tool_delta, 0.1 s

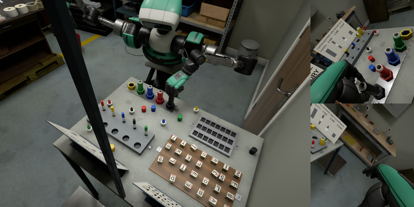R -445 472 921, 0 100 0, -43 0 -90, 96, tips 15 -12 123, 21 106 124, 4 106 125, -13 107 122, -28 104 102. L 108 662 668, 0 100 -1, 89 0 46, 12, tips 15 -27 124, 16 -63 125, 7 -45 62, -10 -43 56, -22 -42 50. Base. Camera 1639, 2 75 67, 100 -3 0

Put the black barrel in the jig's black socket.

R500500500 L500499507499500499488t501486497i502512496m500500500r500500500l500500500 B500500500
